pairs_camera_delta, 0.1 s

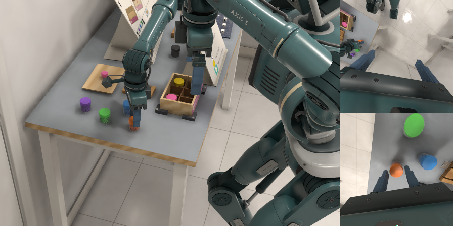R -109 15 1501, -6 77 64, -25 -63 74, 44. L 50 -87 1020, -5 77 64, 5 64 -76, 110. Base. Camera 1024, 5 -77 -64

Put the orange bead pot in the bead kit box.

R: position x=+0 y=+0 z=+0 grip=-3 | base forward=+0 left=+0 turn_left=+0.0
